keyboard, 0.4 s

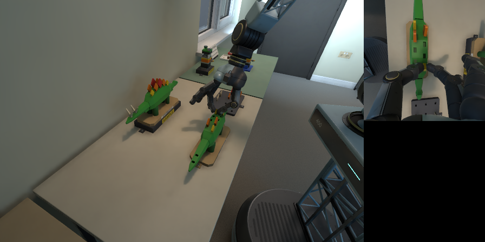R 152 424 630, -27 94 -21, -86 -13 50, 3, tips 0 -13 174, 30 98 175, 0 13 178, -30 95 176. Base. Camera 569, 2 61 79, 100 -2 0

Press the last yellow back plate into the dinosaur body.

> d3 r17 w10 z4 thumb 0 -3 0 middle 0 4 0
